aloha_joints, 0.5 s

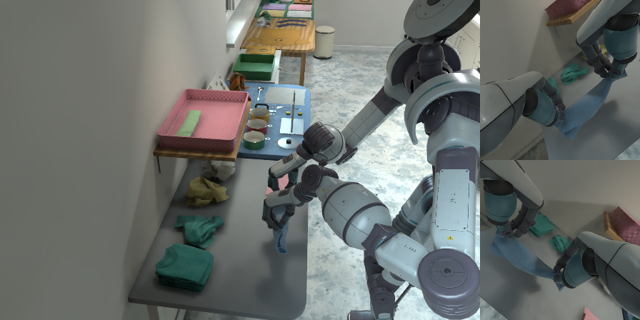R joints 41 12 -54 127 2 -107 47, 491 105 960, 1 -1 -100, 98 18 1, 0, tips 22 46 154, 30 67 156, 6 64 155. L joints 34 72 -41 138 34 -66 54, 491 264 958, 1 1 -100, -99 17 -1, 0, tips 22 -52 153, 30 -71 154, 5 -64 154. Torso joints 535. Base. Camera 456 1285 1892, 13 -82 -56, -99 -15 -1
[0.601, 1.257, -0.718, 2.413, 0.594, -1.152, 0.948, 0.00, 0.022, -0.052, 0.153, 0.030, -0.071, 0.154, 0.005, -0.064, 0.154, 0.712, 0.207, -0.948, 2.221, 0.031, -1.862, 0.823, 0.00, 0.022, 0.046, 0.154, 0.030, 0.067, 0.156, 0.006, 0.064, 0.155, 0.535, 0.000, 0.000, 0.000]

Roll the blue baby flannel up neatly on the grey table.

[0.733, 1.176, -0.727, 2.315, 0.849, -1.311, 0.826, 0.00, 0.023, -0.059, 0.151, 0.029, -0.067, 0.153, 0.006, -0.063, 0.153, 0.826, 0.215, -0.923, 2.135, 0.299, -1.925, 0.902, 0.00, 0.022, 0.058, 0.150, 0.029, 0.058, 0.152, 0.006, 0.060, 0.153, 0.535, 0.000, 0.000, 0.000]
